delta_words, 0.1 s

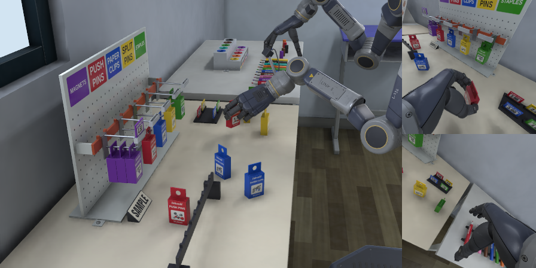R 286 406 1631, 0 100 0, -98 0 22, 96, tips 15 -12 123, 21 106 124, 4 106 125, -13 107 122, -28 104 102. L 86 509 1321, -49 71 51, 72 0 69, 39, tips 15 -17 125, 24 -72 125, 6 -72 125, -10 -40 61, -21 -40 56. Base. Camera 1388, -1 40 92, 100 3 0

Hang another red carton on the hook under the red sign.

R right 0t500500500 L left 30 up 15 near 40 ccw 5 close 15t500492499i499504499m500504499r500500498l501500499 B500500500
